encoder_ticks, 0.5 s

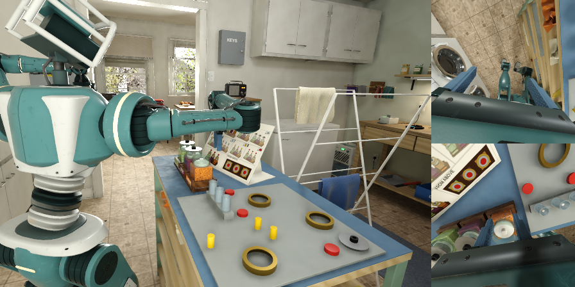R joints 98 65 -91 100 -87 96 -83, 456 -356 186, 2 -3 -100, -89 -47 0, 42. L joints 143 53 -121 120 -57 88 -122, 352 221 288, 0 0 -100, 0 -100 0, 110. Torso joints 423. Base. Camera -549 -591 469, 94 23 -25, 25 -97 3
3166,2791,1018,3182,1055,3145,1099,42,3680,2651,672,3410,1398,3053,656,110,423,0,0,2048

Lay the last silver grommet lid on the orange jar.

3132,3041,1026,3236,990,3133,1004,42,3680,2651,672,3411,1397,3053,656,110,423,0,0,2048
